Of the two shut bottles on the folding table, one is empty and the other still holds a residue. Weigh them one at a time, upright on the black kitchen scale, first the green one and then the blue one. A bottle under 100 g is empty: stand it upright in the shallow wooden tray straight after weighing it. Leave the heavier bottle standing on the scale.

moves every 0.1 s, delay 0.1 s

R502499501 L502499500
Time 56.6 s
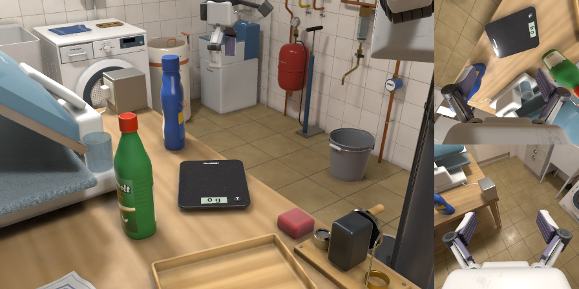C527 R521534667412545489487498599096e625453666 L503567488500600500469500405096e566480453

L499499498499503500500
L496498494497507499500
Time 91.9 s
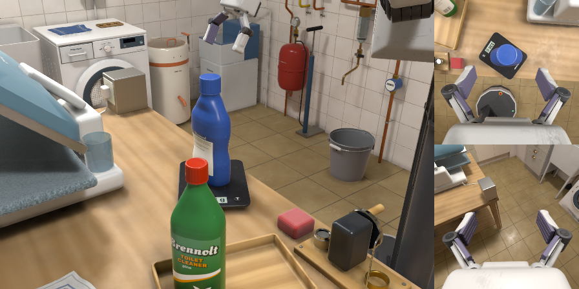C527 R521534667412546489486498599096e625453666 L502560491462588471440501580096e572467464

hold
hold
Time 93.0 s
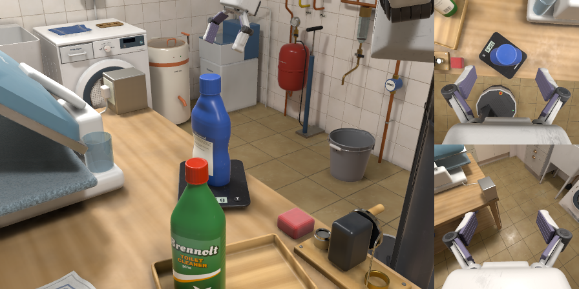C527 R521534667412546489487498599096e625453666 L502560491462588471440501580096e572466464

hold
hold
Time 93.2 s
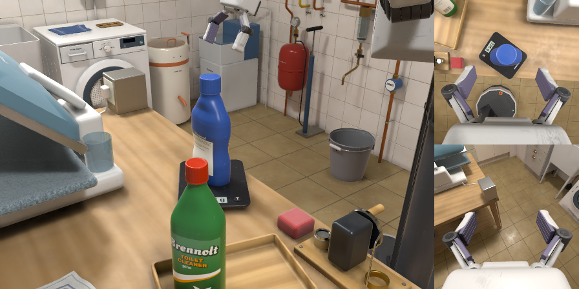C527 R521534667412546489487498599096e625453666 L502560491462588471440500580096e572467464

hold
hold
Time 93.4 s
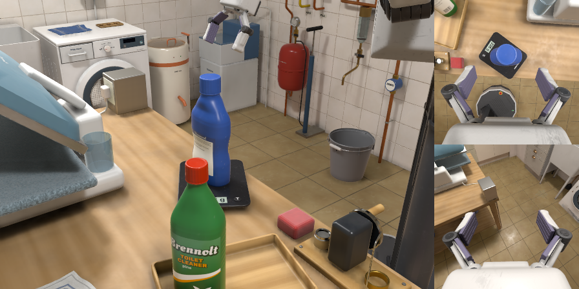C527 R521534667412546489487498599096e625453666 L502560491462588471440500580096e572467464

done
